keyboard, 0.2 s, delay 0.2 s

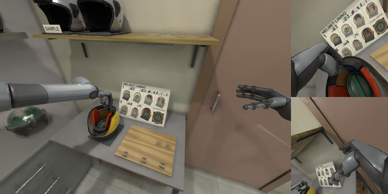R 384 233 347, -87 23 44, 43 -10 90, 96, tips 17 -13 122, 29 106 123, 6 107 125, -18 107 121. L -241 434 550, 4 100 -1, -38 0 -92, 12, tips 17 -33 124, 25 -61 125, 6 -62 124, -14 -43 57. Base. Camera 615, 0 55 83, 100 0 0

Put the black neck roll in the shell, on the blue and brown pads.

L> f3 x12
